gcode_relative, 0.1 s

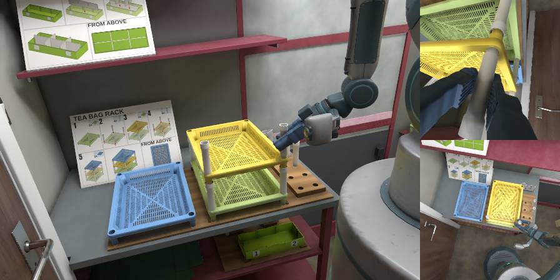R 458 -59 231, 56 53 -64, -69 72 0, 19. Base. Camera -103 452 612, 81 -41 -42, -49 -87 -10

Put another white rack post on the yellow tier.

G91 G1 X0.0 Y0.7 Z-3.4 A0.0 B0.0 C0.0 S0.3
